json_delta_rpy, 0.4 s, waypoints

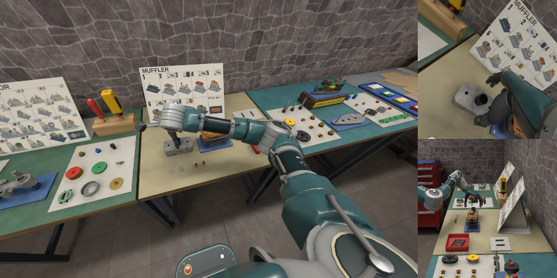R 566 2 88, 0 0 -100, 100 -1 0, 84, tips 15 -3 124, 24 96 125, 6 96 125, -10 40 66, -21 39 59. Base. Head -16 49. Camera 129 -24 548, 63 -18 -75, -28 -96 0

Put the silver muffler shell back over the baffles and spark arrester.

{"arm": {"position": {"x": 1.4, "y": -2.2, "z": -25.1}, "rotation": {"roll": 0.5, "pitch": -0.1, "yaw": -1.5}, "grip": 0.75, "thumb": {"thumb_x": 0.1, "thumb_y": 7.0, "thumb_z": 0.0}, "index": {"index_x": 0.0, "index_y": -7.1, "index_z": 0.0}, "middle": {"middle_x": 0.0, "middle_y": -5.0, "middle_z": 0.0}, "ring": {"ring_x": -0.1, "ring_y": 0.2, "ring_z": -0.7}, "little": {"little_x": 0.1, "little_y": 0.0, "little_z": -0.2}}, "head": {"pan": 0.1, "tilt": 0.0}}
